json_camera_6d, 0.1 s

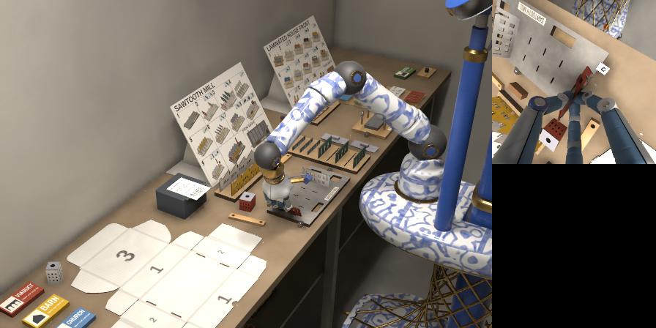R 115 123 1949, 22 58 79, -46 77 -43, 0, tips 0 -9 146, 5 5 146, -6 5 145. Base. Camera 1180, -1 -85 -53
{"arm": {"position": [0.115, 0.123, 1.949], "rotation": [0.858, 0.267, -0.440, -0.463, 0.773, -0.434], "gripper": 0.000, "thumb": [0.000, -0.009, 0.146], "index": [0.005, 0.005, 0.146], "middle": [-0.006, 0.005, 0.145]}, "base": [0.000, 0.000, 0.000]}

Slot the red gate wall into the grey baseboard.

{"arm": {"position": [0.118, 0.120, 1.952], "rotation": [0.857, 0.272, -0.437, -0.490, 0.694, -0.528], "gripper": 0.000, "thumb": [0.001, 0.005, 0.138], "index": [-0.007, -0.004, 0.137], "middle": [0.008, -0.004, 0.136]}, "base": [0.000, 0.000, 0.000]}
